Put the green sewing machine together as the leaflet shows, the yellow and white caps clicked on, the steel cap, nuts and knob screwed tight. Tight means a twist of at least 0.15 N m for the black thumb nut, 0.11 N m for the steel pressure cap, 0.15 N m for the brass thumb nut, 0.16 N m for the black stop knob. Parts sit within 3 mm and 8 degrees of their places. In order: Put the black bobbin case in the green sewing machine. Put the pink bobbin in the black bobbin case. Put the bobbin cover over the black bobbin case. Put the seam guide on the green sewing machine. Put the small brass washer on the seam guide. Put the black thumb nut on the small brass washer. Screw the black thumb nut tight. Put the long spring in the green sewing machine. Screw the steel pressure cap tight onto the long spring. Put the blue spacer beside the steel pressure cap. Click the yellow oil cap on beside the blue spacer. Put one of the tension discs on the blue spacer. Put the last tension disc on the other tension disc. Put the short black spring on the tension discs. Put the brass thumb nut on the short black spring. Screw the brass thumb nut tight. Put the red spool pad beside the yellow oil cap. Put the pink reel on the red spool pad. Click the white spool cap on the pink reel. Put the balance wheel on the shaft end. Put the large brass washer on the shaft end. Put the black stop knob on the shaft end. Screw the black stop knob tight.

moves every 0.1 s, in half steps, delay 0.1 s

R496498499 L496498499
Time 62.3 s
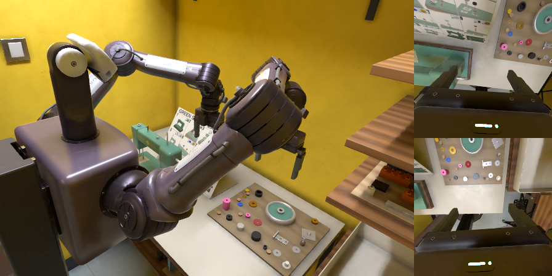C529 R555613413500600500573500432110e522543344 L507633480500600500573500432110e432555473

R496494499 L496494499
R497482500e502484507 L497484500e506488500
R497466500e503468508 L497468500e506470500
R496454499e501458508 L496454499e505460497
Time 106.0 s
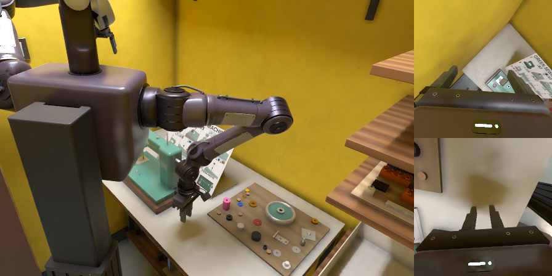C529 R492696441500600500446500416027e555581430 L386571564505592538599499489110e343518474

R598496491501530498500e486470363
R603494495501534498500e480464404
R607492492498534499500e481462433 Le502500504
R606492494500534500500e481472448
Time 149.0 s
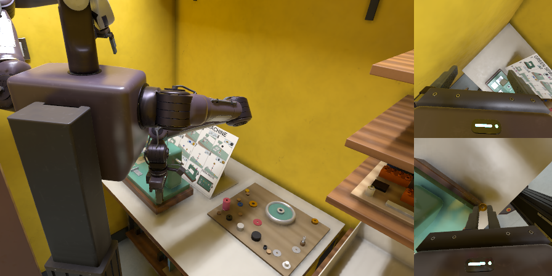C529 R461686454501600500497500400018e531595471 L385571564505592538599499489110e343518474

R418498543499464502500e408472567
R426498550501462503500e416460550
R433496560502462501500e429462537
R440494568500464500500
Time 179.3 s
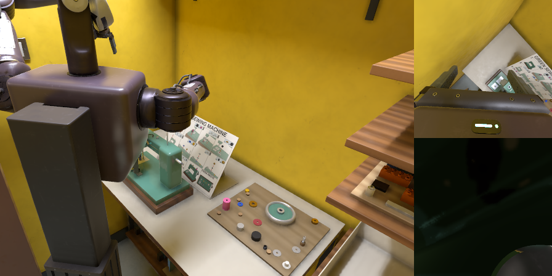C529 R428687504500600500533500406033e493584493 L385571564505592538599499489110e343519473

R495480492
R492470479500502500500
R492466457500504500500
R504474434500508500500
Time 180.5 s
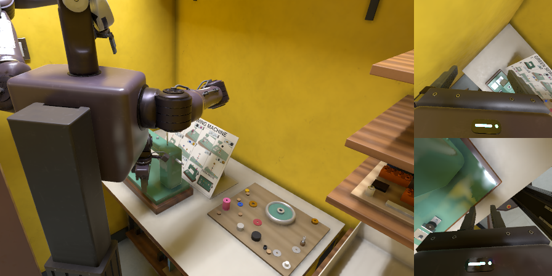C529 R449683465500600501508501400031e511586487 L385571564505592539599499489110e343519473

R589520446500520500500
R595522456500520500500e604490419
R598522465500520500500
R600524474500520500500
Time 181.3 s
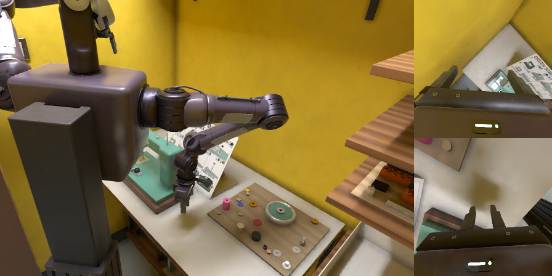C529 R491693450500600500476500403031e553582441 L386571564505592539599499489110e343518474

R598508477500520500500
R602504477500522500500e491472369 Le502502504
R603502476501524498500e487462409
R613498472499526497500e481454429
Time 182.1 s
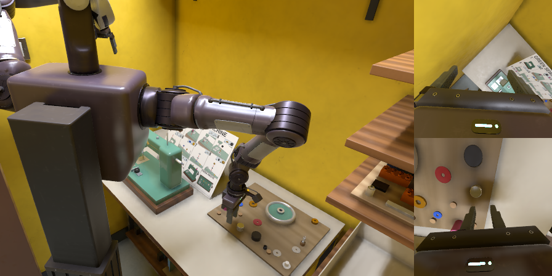C529 R537693440499600500444500417031e550568392 L386571564505592538599500489110e343518474

R598482473501524498500e483492468
R597482471500526500500e488496478
R598480473500526500500e493498488
R599480471498524499500e498500496
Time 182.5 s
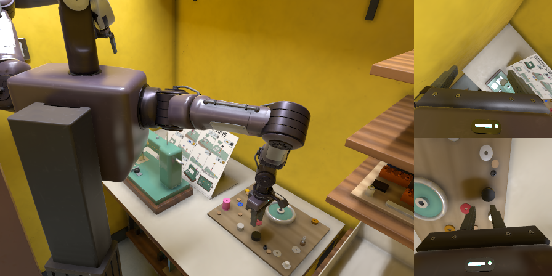C529 R559689434500600501429500430031e546565384 L386571564505592539599500489110e343519474

R599482471498524499500e502504504
R598482473500524500500e504506505
R598482473501524498500
R594488472501524498500
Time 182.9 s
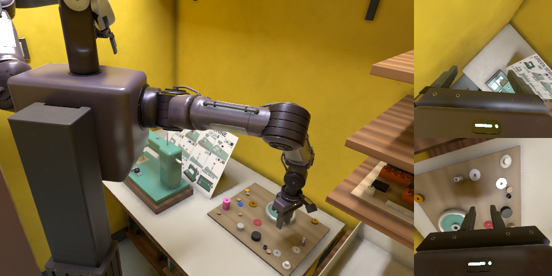C529 R582686428499600500417500444031e546566384 L386571564505592539599500489110e343519474

R585500474500522500500
R567512481498518499500
R538522489498510499500
R515522495
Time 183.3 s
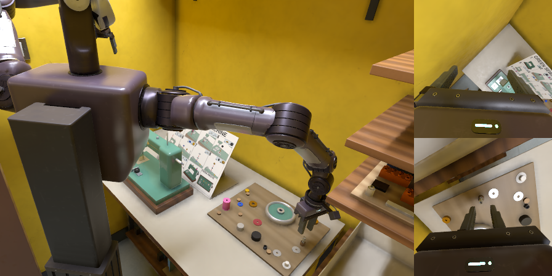C529 R599687423499600500409500458031e550568390 L386571564505592539599500489110e343519474

hold
hold
R497496498501500498500
hold
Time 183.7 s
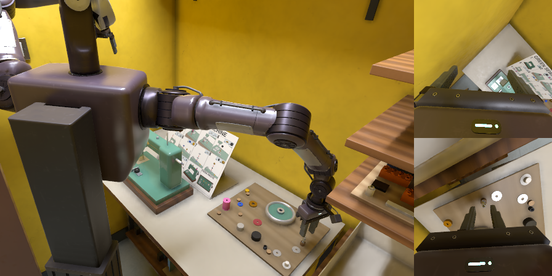C529 R600689423500600500409500458031e551569393 L385571564505592539599499489110e343519474

hold
hold
hold
R496498500
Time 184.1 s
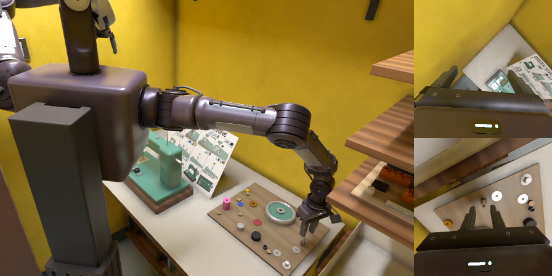C529 R600689423500600500409500458031e551569393 L386571564505592539599500489110e343519474

R493498500
hold
hold
hold
R499512497
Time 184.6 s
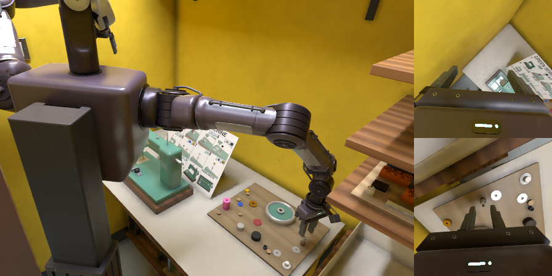C529 R599689423500600500409500458031e551569393 L385571564505592539599500489110e343519474

R499524497e507514512
R498526499
R498524499
hold
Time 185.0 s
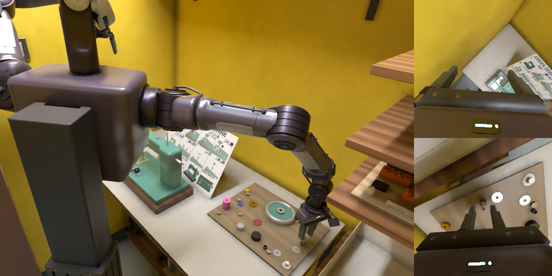C529 R599694423500600500409500458031e552572395 L386571564505592539599500489110e343519474

R498502499
R497498498
hold
R498498499500502500469
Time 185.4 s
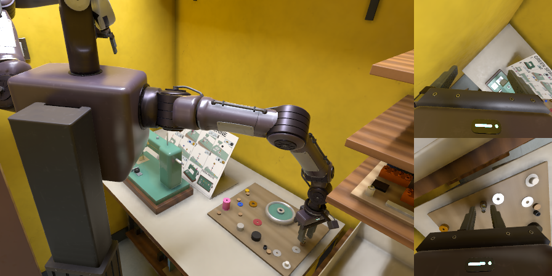C529 R599696423500600500409500458031e552572396 L386571564505592539599500489110e343519474

R498498499
hold
hold
hold
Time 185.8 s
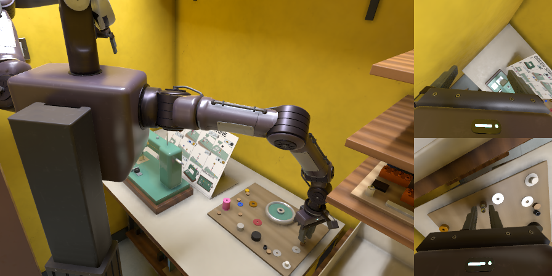C529 R599696423500600500409500459018e552572396 L386571564505592539599500489110e343519474

hold
R498494499
R498484499
R497468498
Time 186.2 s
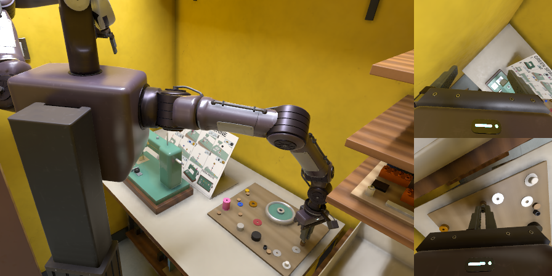C529 R599695423500600500409500459009e552572395 L386571564505592539599500489110e343519474

R492446502500498500500
R486426507501494498500
R463430524501486498500e479476458
R441444543502476497500e480484464
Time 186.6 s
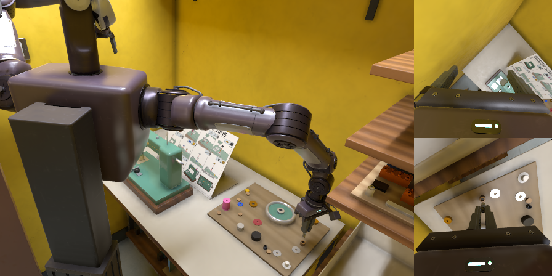C529 R598684424501600501410501457009e549567389 L386571564504592539599500489110e343519474

R426462557502470497500e486488477
R417476563502468497500e493494488
R413482566502466497500
R413482566505466496500
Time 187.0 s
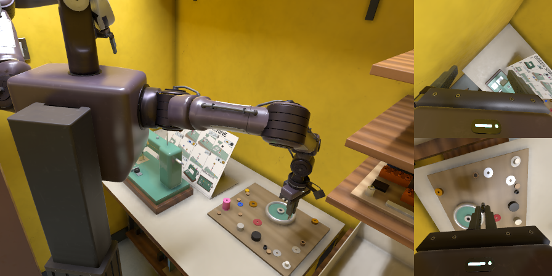C529 R581675438504600503423504436009e546564383 L385571564505592538599500489110e343518474

R414482564504466498500
R414482564504466498500e509508513
R411484564506466499500
R413482566507466497500
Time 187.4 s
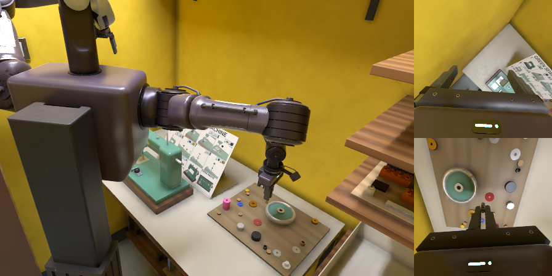C529 R564672450505600506440508420009e546564384 L385571564505592539599500489110e343519474

R413482566504466498500
R413482566504466498500
R413480566506466499500
R412478563506466499500
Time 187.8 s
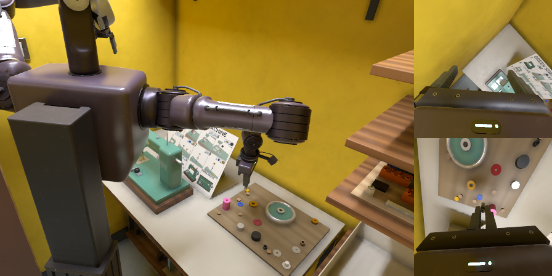C529 R543668467504599512466512407009e551567394 L386571564505592539599500489110e343519474

R412476563506468499500
R412476563506470499500
R412474563504470500500
R412472563504470500500
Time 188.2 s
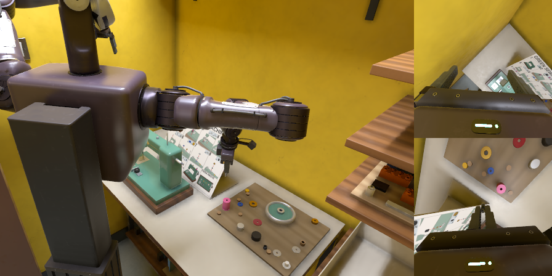C529 R526663480502599516487516402009e555572406 L386571564505592539599500489110e343519474

R412470563504472500500
R414468561504474500500e498522603
R414468561504476500500
R414464561504476500500
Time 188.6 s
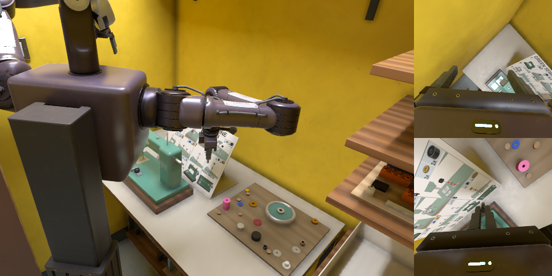C529 R507657494498598519509519402009e556578426 L386571564504592539599500489110e343519474

R411464557504476500500e473494606
R412462556504476500500e465472603
R412460556504478500500e459456595 Le502502504
R412462553503478502500e450446589
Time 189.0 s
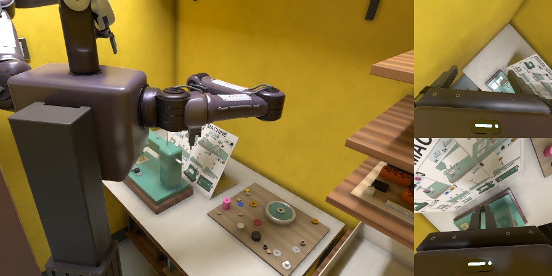C529 R488649508494598521526522406009e550576449 L386571564504592539599500489110e343519474

R409462549503476502500e444438580
R407464545505476503500e438440572
R405464541505478503500e435452565
R403466537503478502500e427458562
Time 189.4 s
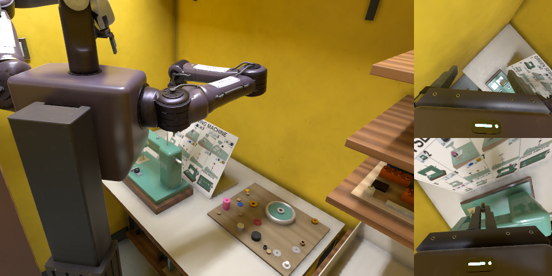C529 R465641520489597522544525414009e534561470 L385571564505592539599500489110e342518474

R399468533503476502500e424460556
R399470528505476503500e427472548
R402472520505476503500e431482541
R410476514503478502500
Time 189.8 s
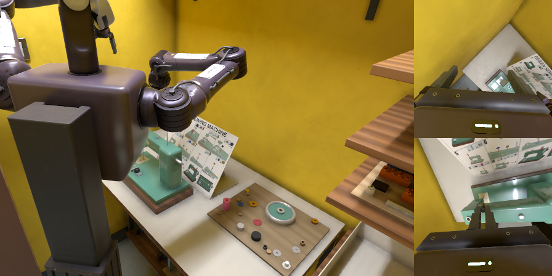C529 R443634528483596522558528424009e518553481 L385571564505592539599499489110e342518474

R435488506503484502500
R461498501501492503500
R484504499501496503500
R497506501
